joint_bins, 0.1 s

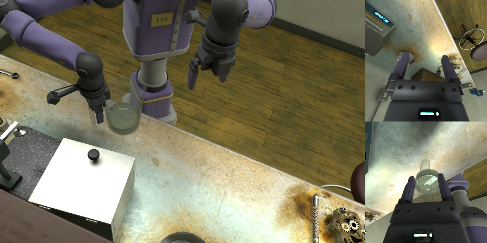R joints 12 87 -33 136 70 -76 -50, 217 -258 101, 0 0 -100, -99 -15 0, 48. L joints 102 -1 -66 62 88 -116 65, 377 -36 333, 0 0 -100, 0 100 0, 68. Torso joints 485. Camera 754 -333 802, -49 34 -80, 39 91 15

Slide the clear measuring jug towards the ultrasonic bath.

128 128 128 129 127 127 129 30 128 128 128 128 128 128 128 255 128
